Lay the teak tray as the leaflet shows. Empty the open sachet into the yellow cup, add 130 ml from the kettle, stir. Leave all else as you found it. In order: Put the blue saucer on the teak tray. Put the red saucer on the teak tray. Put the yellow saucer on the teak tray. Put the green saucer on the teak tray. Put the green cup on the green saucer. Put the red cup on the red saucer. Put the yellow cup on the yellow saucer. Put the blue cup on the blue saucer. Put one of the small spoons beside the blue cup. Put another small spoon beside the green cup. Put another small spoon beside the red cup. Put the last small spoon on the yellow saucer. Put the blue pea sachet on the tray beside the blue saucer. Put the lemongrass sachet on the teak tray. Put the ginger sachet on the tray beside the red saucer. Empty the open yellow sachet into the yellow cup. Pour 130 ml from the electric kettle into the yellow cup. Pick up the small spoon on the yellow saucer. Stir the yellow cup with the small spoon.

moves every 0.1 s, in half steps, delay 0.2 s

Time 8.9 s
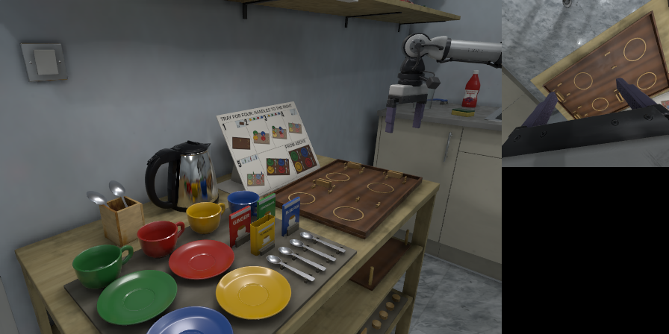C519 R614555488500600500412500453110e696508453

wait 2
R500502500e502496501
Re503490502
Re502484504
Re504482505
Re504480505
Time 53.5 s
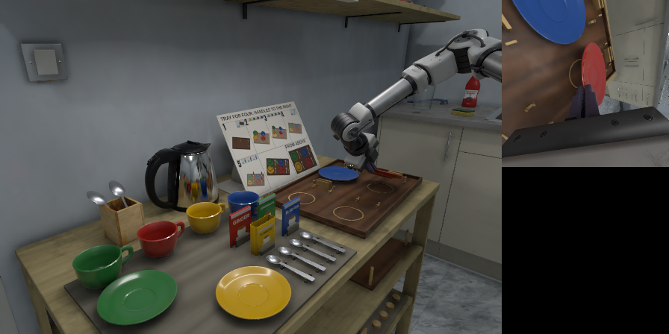C519 R599590497555571544555430545003e642500474

R505544499
R504548500
R504544500
R500534500
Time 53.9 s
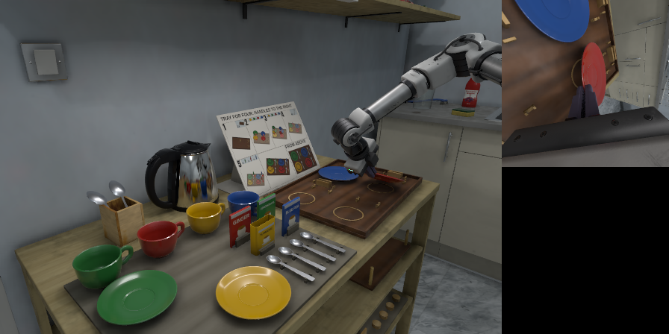C519 R599595497555571544555429545003e642503475

R499530497
R498530496
R498530499
R500526500498500503504
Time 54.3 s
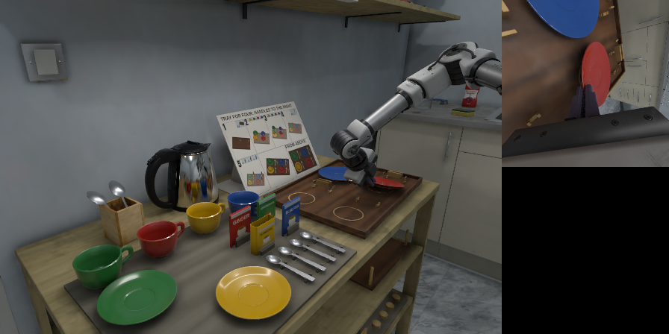C519 R600602497556570545554428544004e639508476

R502518501
R502510501498500503504
hold
hold
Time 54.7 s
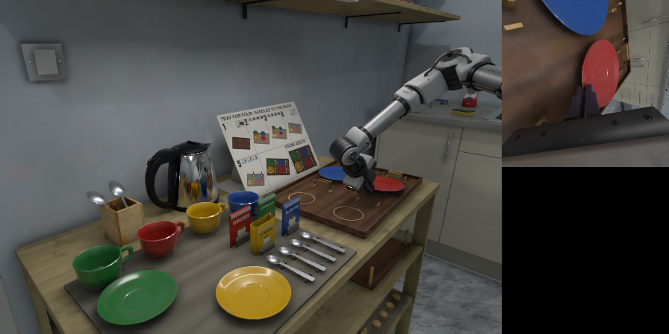C519 R599607497556570545554428544005e638511477

hold
hold
hold
R500500500500500500500
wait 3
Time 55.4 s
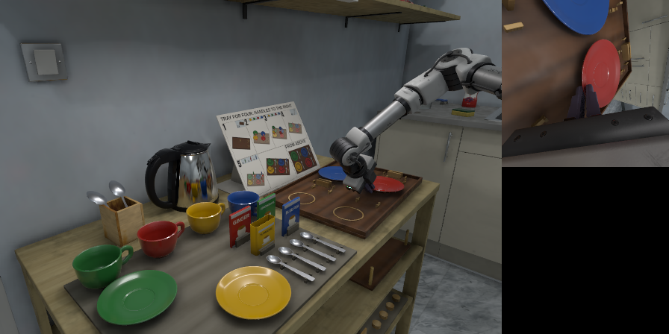C519 R599607497556570545554428543005e638511477

R500500500500500500500
hold
hold
hold
R500502500499500502510
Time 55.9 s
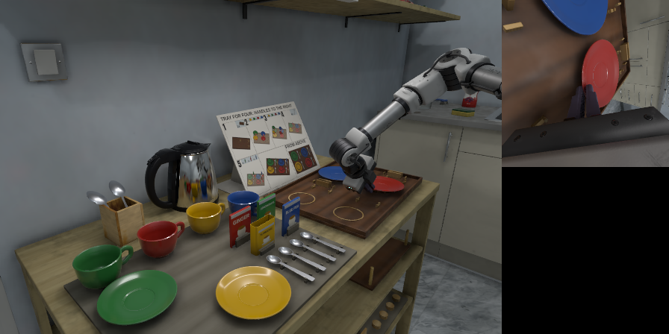C519 R599607497556569546554427543005e637511477

R500502500499500502508
hold
hold
hold
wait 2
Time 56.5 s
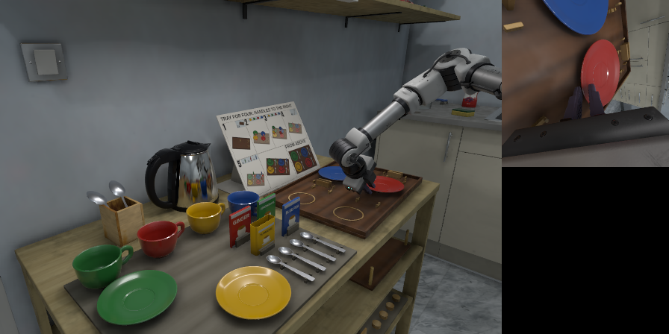C519 R599607497556569546554428543013e637511477

hold
R491488495496500502500
R484474488
R474462480497498501500
R467456474498496499500
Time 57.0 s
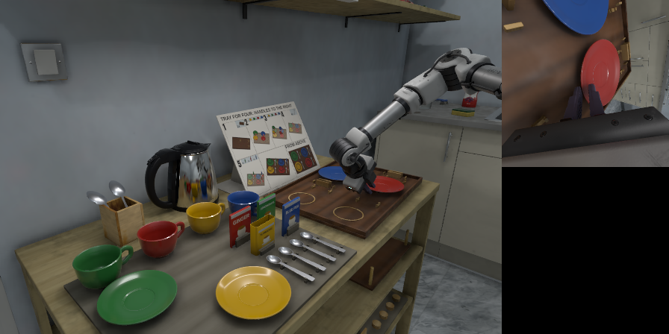C519 R599606497555570545555429544013e638511477

R452444463500492500500
R440434451500488500500
R427436439499486502500
R422446431500486500500
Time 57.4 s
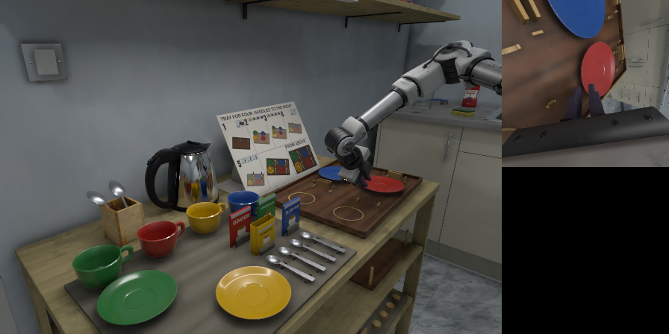C519 R592597491554571546554429546013e635505475

R419464425500486500500
R417476419500486500500
R417486417498484499500e411494474
R417492417500484500500e404484462
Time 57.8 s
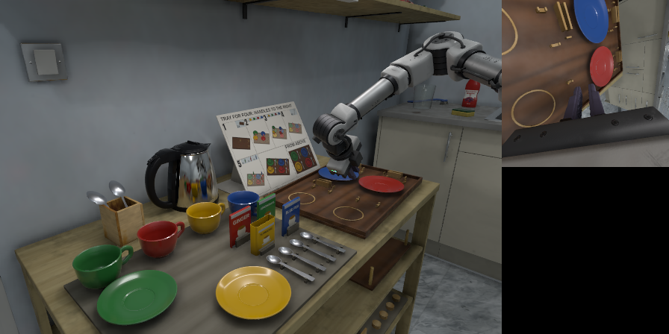C519 R576586478548571551549430551013e623501473

R418496415500486500500e406492459
R419498413499486502500
R420498411499484502500
R422498411499484502500e415504448
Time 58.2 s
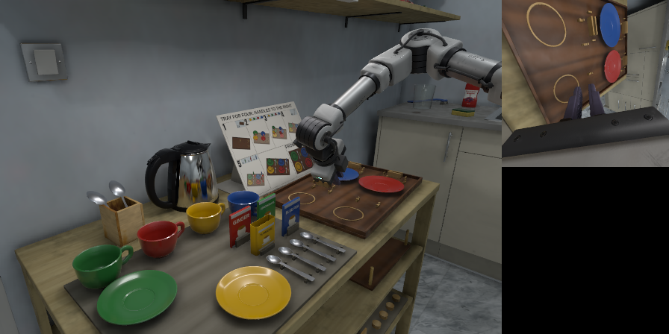C519 R560584461543571556543430556013e604499466

R424498407500486500500e413490435
R427496407500486500500e418494431
R429496403499484502500
R432498402497484501500
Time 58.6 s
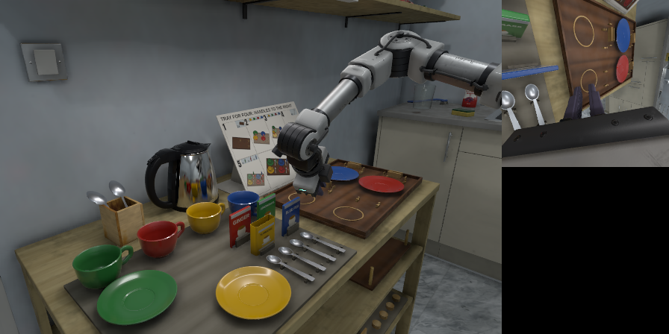C519 R544584442536571560538430561013e587500455

R436498400500484500500e432498418
R438498399500484500500e436492412
R440496396499484502500
R443496395499486502500
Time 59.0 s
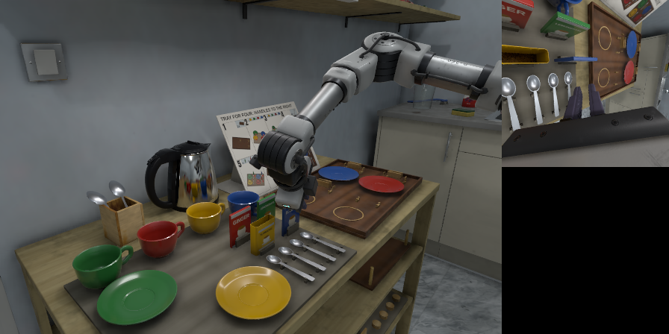C519 R530583422530572563531430565013e572501440

R446498394499484502500
R446500394500484500500e457508403
R449506394500484500500e462504394
R449512394499484502500e467512395
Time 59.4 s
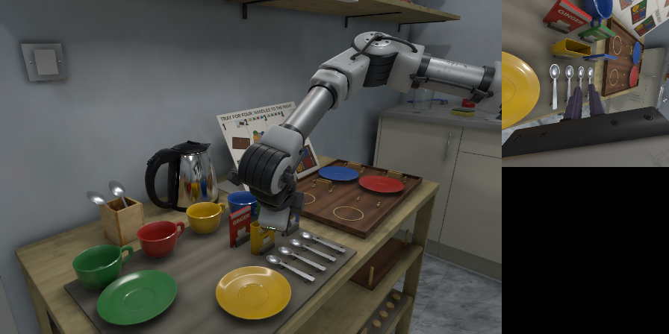C519 R518582401522572566524431568013e561503423

R451524393499484502500e471534402
R454534397499484502500
R459542404500484500500
R464544414500486500500
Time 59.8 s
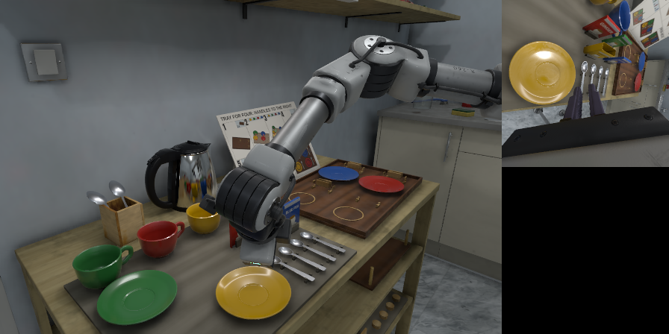C519 R508585379515572568517431570013e554507402

R474538434499490502500
R483530458499492502500
R491516481
hold
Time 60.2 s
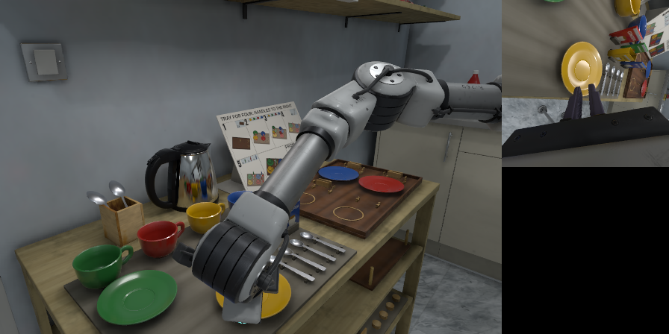C519 R501593362509572569510431571013e552517383

hold
hold
hold
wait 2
R499514502
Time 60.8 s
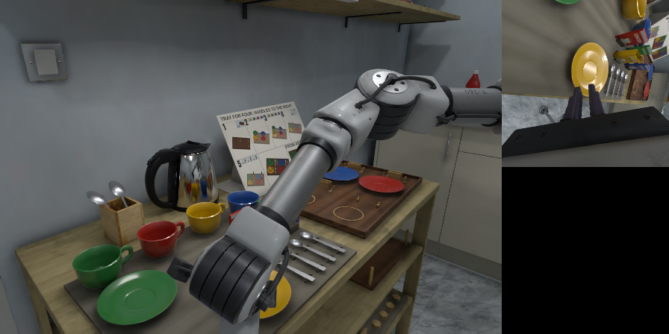C519 R499595359507572569509431572013e552519381

R500532504
R499546506503500499500
R499548509
R498544511503500499500
R499536513501500498500
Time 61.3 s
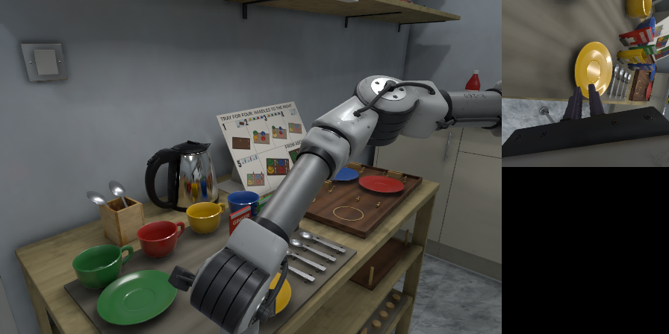C519 R499600360507572569509431571013e552522380

R501526514
R501520514
hold
R501504503
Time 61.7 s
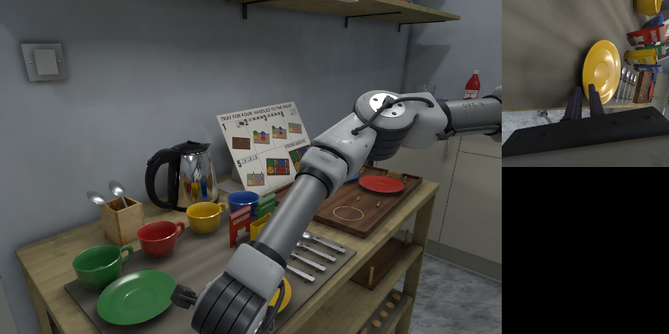C519 R499608362508571570508430571013e552527379

R500502500500500500496
hold
R500502500500500500496
hold
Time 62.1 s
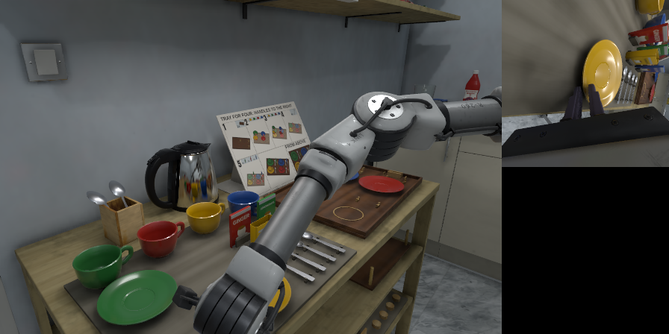C519 R499609363508571570508430571013e552527380

R499500502500500500497
hold
R500502500
hold
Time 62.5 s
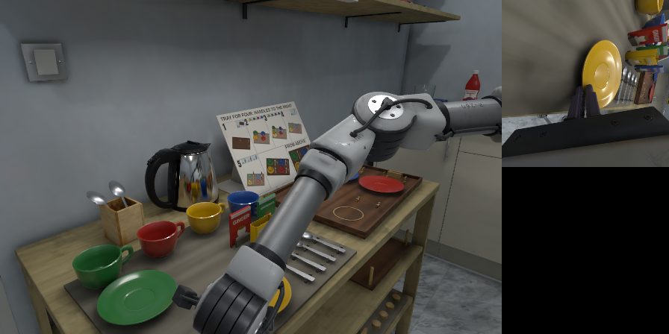C519 R499609363508571570508429570005e552527380

R500502500499500502497
hold
hold
R501504498497500501504
hold
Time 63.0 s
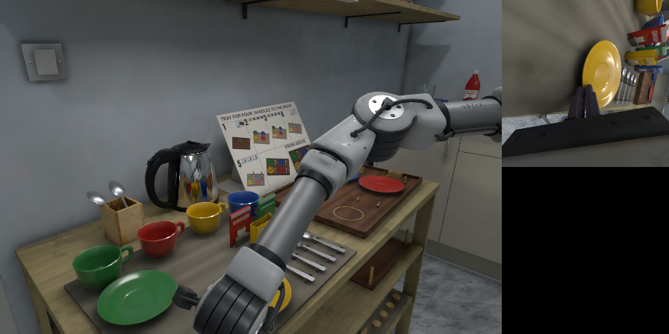C519 R499609363508570571508429570004e552527380

hold
R500504500497502501500
hold
hold
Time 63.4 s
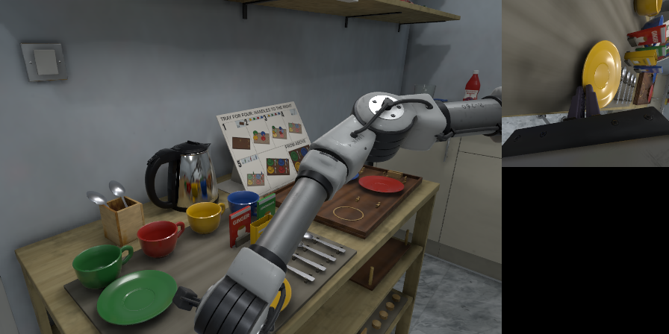C519 R499609363508570571507429570005e552527380

hold
R500484493
R498464487
R500444484497502501500
R504436489498506499500
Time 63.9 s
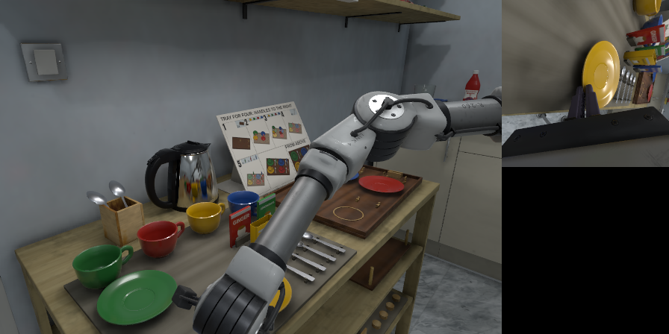C519 R499607363508570571508429570004e552527380

R516430512500520500504
R530432543502534501500
R545442570500546500500
R553452587501552498500e507448576
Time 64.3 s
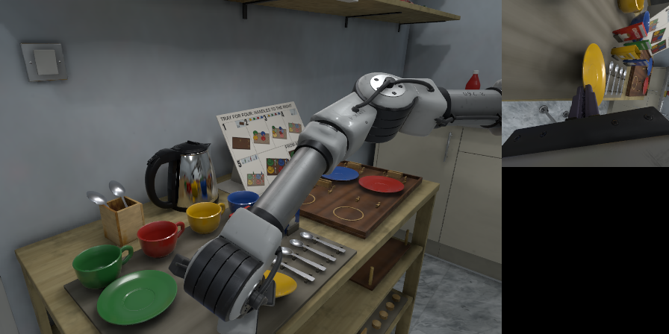C519 R501594363514571569515430570002e552520382

R557468596501556498500e513452584
R558478599501556498500e516466591
R560488600501556498500
R558494599501556498500
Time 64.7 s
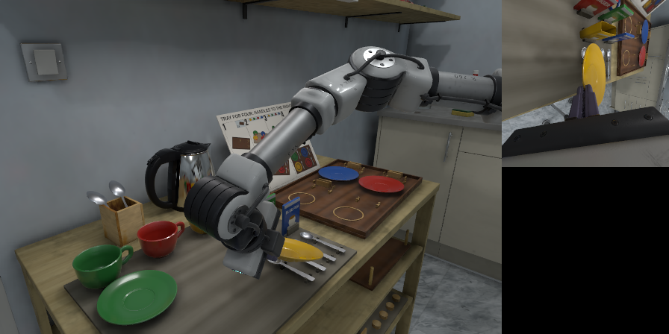C519 R512586380537572559538430561002e553510397

R558496599501556498500
R556498598501556498500
R556500598501554498500
R556500595501554498500
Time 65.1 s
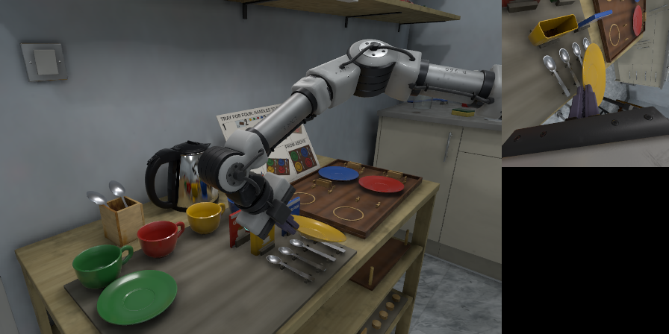C519 R523584400557572540558430542002e559507418

R554500594501554498500
R551500595501554498500
R551500595499554497500
R551498595499554497500
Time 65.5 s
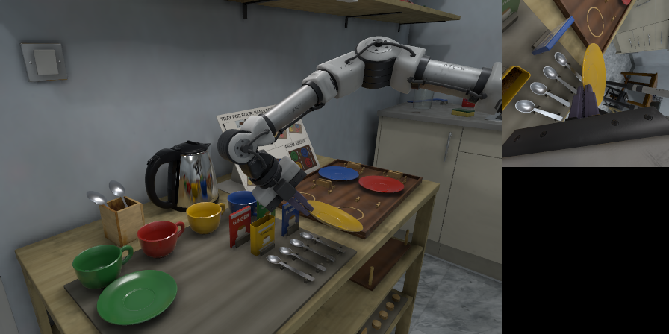C519 R534585419568572516570430517002e569505438

R551500595501552498500
R549500594501552498500e573508566
R548502593499554497500
R547504594499556497500
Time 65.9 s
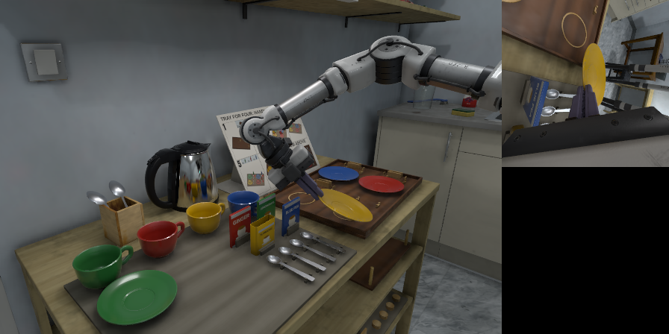C519 R545585438570571490570430490002e583504453

R547508594501556498500
R543512592500556500500
R539516588500552500500
R536518581500548500500
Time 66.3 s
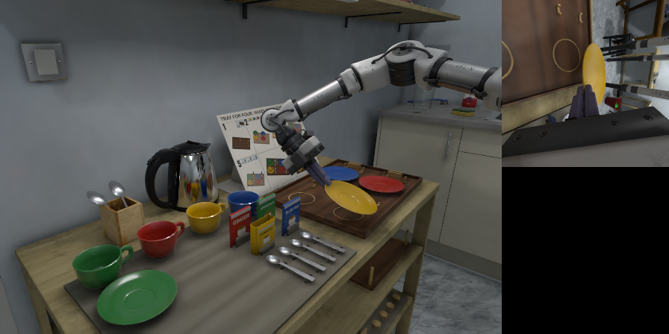C519 R554586457561571463561429464002e598506464

R526514562501538498500
R518510541500528500500
R509506519500514500500
hold
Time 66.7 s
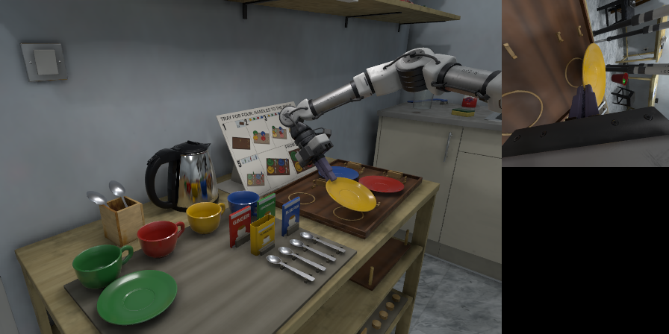C519 R561589472546571446546429447002e609511470

hold
hold
R500498500498500499500
hold
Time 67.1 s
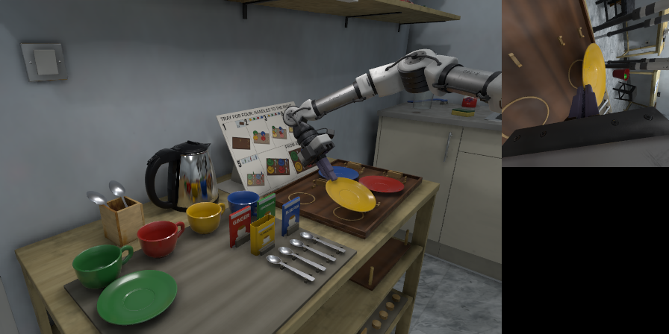C519 R562590474544571445544430444002e611511471

hold
hold
R498514499
R498530499
R499544497
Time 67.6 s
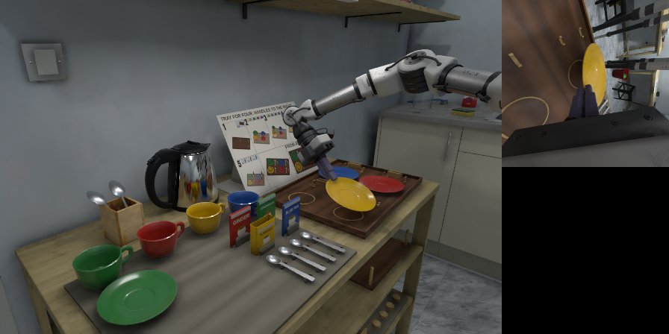C519 R562590474544571444544429445002e611512471

R501548498
R500542500
R499534502
R497530501
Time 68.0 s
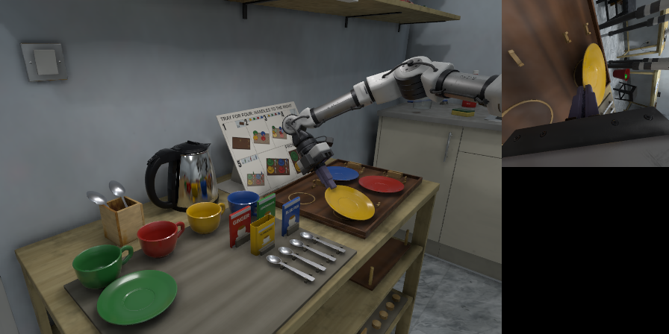C519 R561598474544571444544429445002e609517471

R498532499
R499530502
R499526502
R500516500502500501504
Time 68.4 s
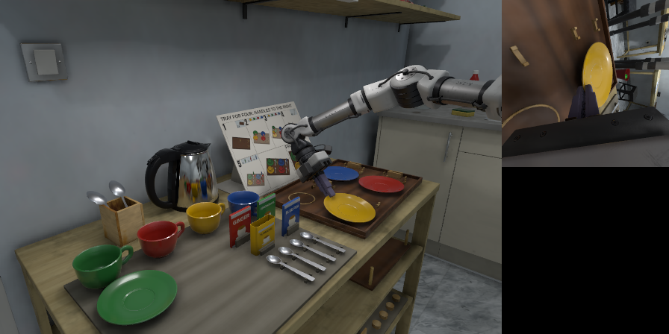C519 R561604474544570444544428446003e607522471

hold
hold
hold
hold
hold
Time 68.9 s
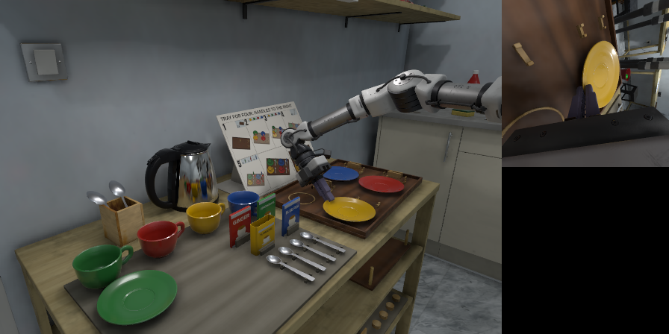C519 R561607474544570444544428446004e606524470

hold
R500500500500500500500
hold
hold
R500500500
R500500500500500500500
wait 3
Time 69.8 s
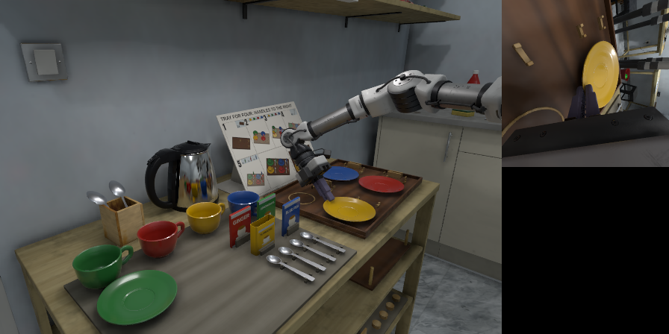C519 R561607474545569443543428446004e606524470

R500500500502500501510
R500500500502500501509
hold
R500502500
hold
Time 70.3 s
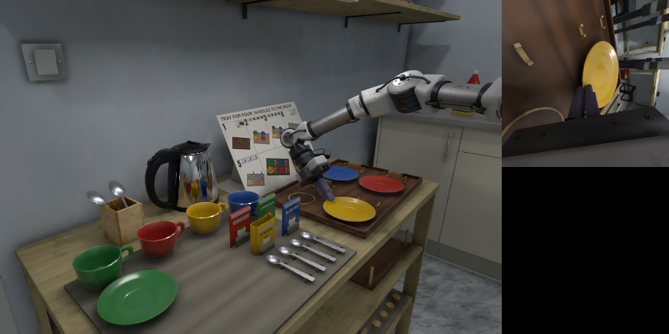C519 R561607474545569443543428446005e606524470

hold
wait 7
R495490509503500502500
R488476516
R487458518
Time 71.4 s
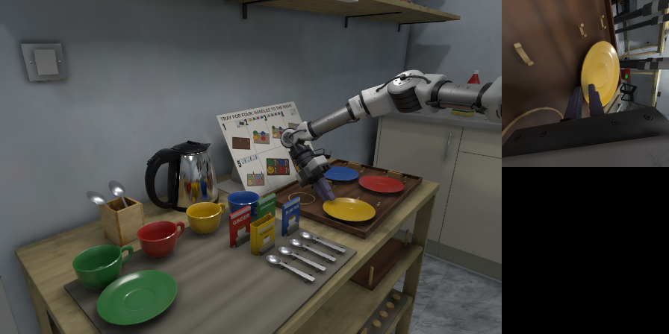C519 R561607474545569443543428446013e606524470

R490444513
R495420509
R496402502
R494392499500494504500
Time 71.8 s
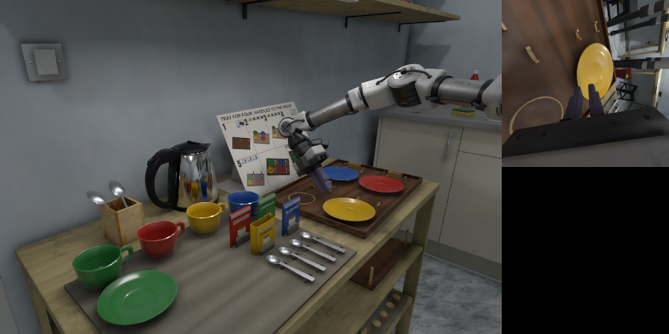C519 R559598477544571445544429445013e605521470

R490400497499486509500
R475432492498472520500
R460470486497458529500
R450502482499448534500
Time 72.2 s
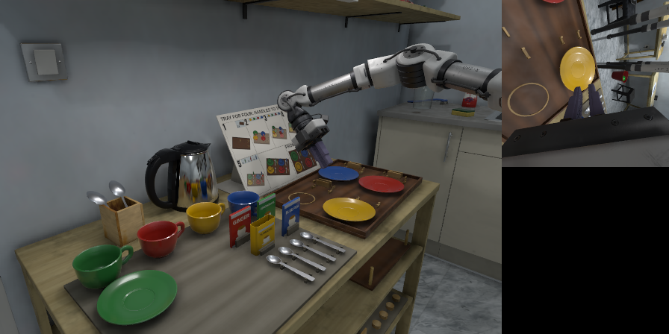C519 R557577477544573447551432448013e608508470

R447514483499444537500
R447518483499442537500
R446516482499442534500
R444514481500442532500
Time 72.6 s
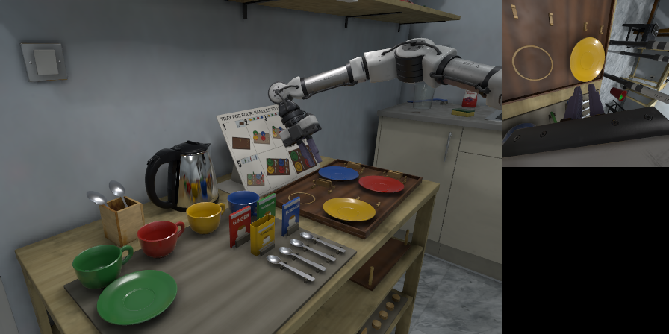C519 R547577474542583462580447473013e605505468

R442512480501442531500
R443510478502440529500
R441508477502440529500
R442506476500440528500
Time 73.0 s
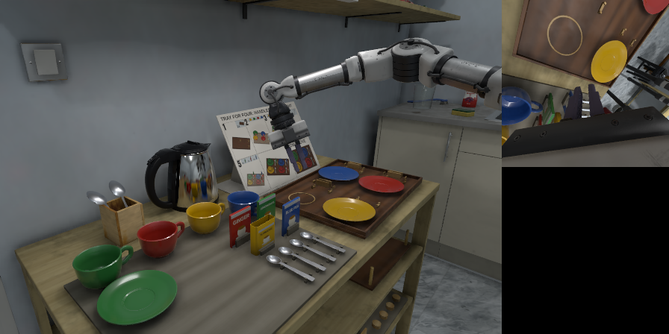C519 R535580470535591478594467510013e602504466

R442502473501440526500
R441500470504438525500
R439498469504438525500
R439496466505438524500e484492488
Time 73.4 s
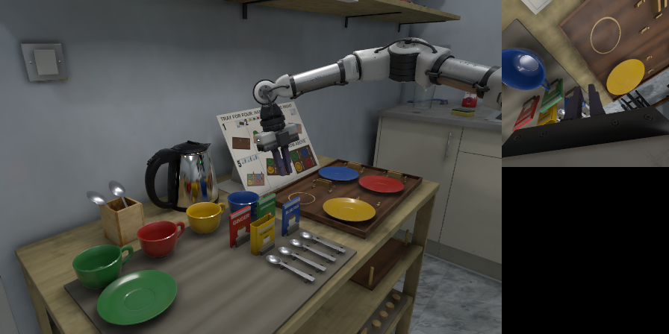C519 R524581465524597492585483549013e598504464

R440494465506438522500e482492487
R440490460506438522500e485488486
R442490457507436520500e485496489
R442486457508438521500e487496490
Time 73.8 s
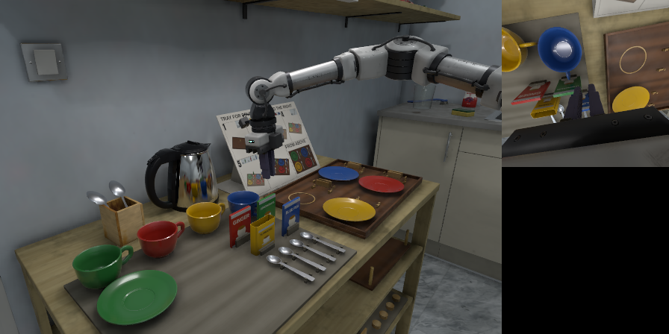C519 R511580458509600503558493581013e595503461

R442486452508438521500
R443482451511438520500
R444482444512436519500
R445478443512436519500
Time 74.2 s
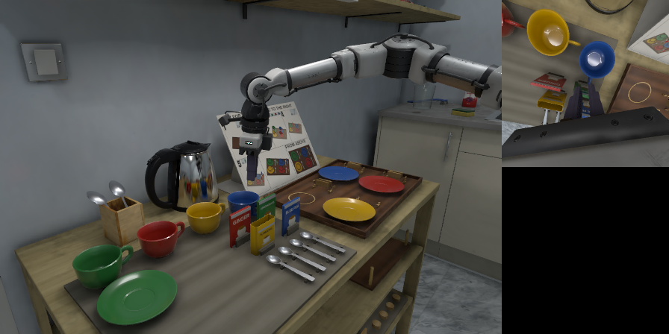C519 R499577449492599509518493598013e592502459

R447478439512438519500
R450476438514438520500
R451474434517438519500
R454472432517440519500
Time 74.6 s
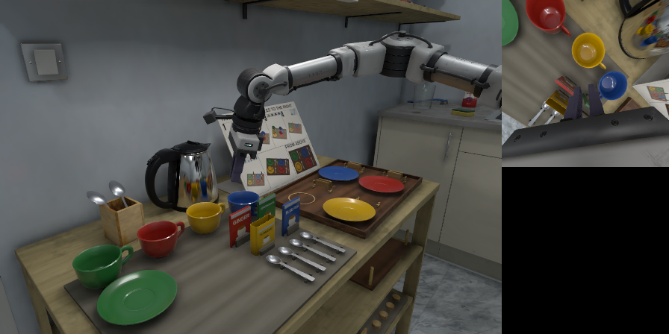C519 R488573437475596510475483595013e589501457

R456470428518440520500
R460468426518440520500
R464466423520440521500
R468464421520440521500
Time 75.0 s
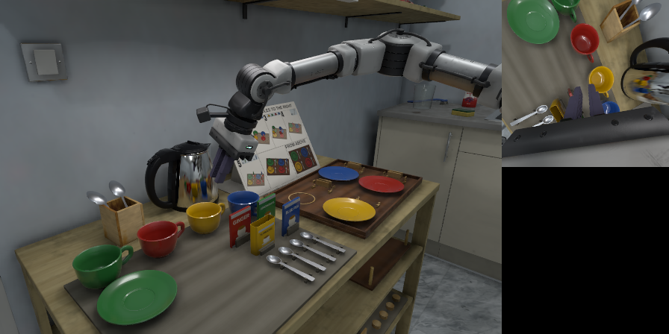C519 R479567422458591508441467573013e586500454

R470464417522440522500
R473462415522442522500
R478464415524442523500
R481466413524442523500
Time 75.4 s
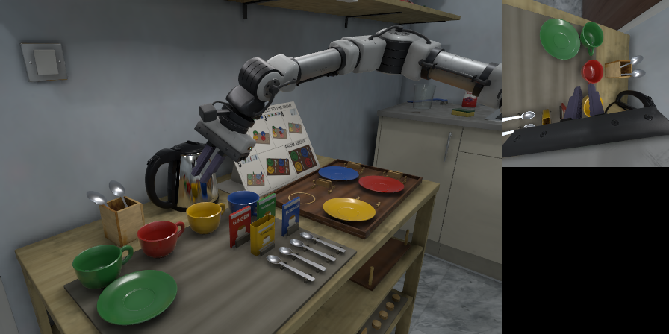C519 R472559406444583500423448538013e583499451

R483476414524444523500
R487514423520452521500
R491558439516464516500
R494594466508480510500
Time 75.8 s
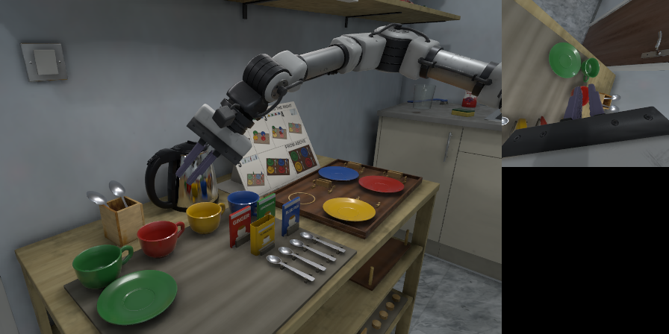C519 R469553388433574488426433497013e581498448

R496608486
R500616500
R501616503e485564498
R499610502e489564498
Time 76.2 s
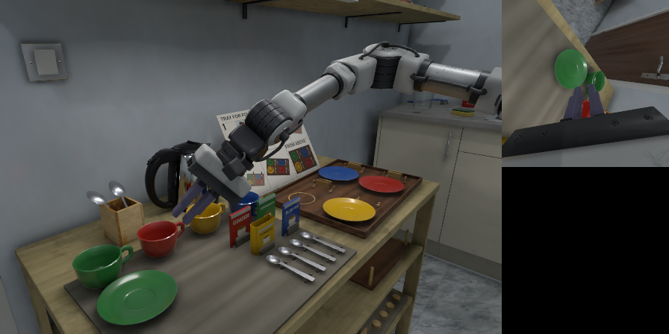C519 R468572382431571484431429483013e576507447

R498600499
R500578500
R502552501
R499524502
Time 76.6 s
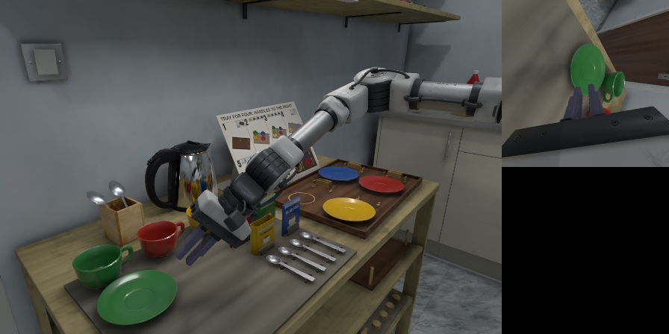C519 R468594382431571484431429484013e574521447

hold
R500500500
hold
hold
hold
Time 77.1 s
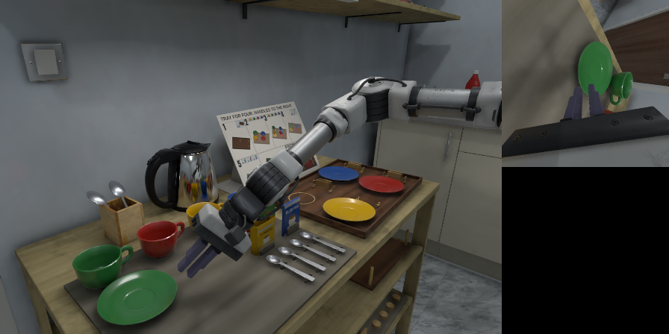C519 R468599382431571484431429484013e573526446

hold
R492516498
R484534495
R480544495
R479540497
R479530497
